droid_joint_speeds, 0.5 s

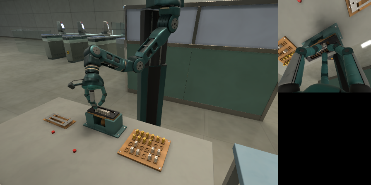R joints 70 44 73 32 -92 132, 322 -496 140, 0 0 -100, -97 24 0, 19, tips 0 -18 153, 16 9 152, -15 9 152. Torso joints 723. Base. Camera 938 -493 486, -85 30 -43, 33 94 2

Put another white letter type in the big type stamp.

[-0.07, -0.02, 0.05, -0.03, 0.02, 0.06, 0.87, 0.000, 0.000, 0.000, 0.000, 0.000, 0.000, 0.000, 0.000, 0.000, 0.000, 0.000, 0.000, 0.000]
